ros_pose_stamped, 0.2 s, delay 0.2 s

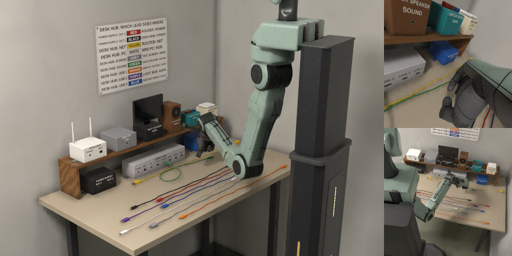R 598 -313 839, 23 3 -97, 32 -95 4, 7, tips 22 38 128, 24 75 131, 8 53 89, -14 48 80. Base. Camera -765 1601 1760, 56 -76 -32, -80 -59 0
pose: {position: {x: 0.5980, y: -0.3131, z: 0.8388}, orientation: {x: 0.980, y: 0.161, z: 0.115, w: 0.003}}
gripper: {position: 0.0070}
thumb: {thumb_x: 0.0221, thumb_y: 0.0376, thumb_z: 0.1283}
index: {index_x: 0.0239, index_y: 0.0748, index_z: 0.1307}
middle: {middle_x: 0.0083, middle_y: 0.0527, middle_z: 0.0894}
ring: {ring_x: -0.0137, ring_y: 0.0482, ring_z: 0.0797}
base: {forward: 0.0000, left: 0.0000, turn_left: 0.000}

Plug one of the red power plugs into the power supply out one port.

pose: {position: {x: 0.5653, y: -0.3677, z: 0.8364}, orientation: {x: 0.958, y: 0.283, z: 0.032, w: 0.017}}
thumb: {thumb_x: 0.0222, thumb_y: 0.0376, thumb_z: 0.1282}
index: {index_x: 0.0242, index_y: 0.0741, index_z: 0.1312}
middle: {middle_x: 0.0083, middle_y: 0.0527, middle_z: 0.0896}
ring: {ring_x: -0.0137, ring_y: 0.0482, ring_z: 0.0798}
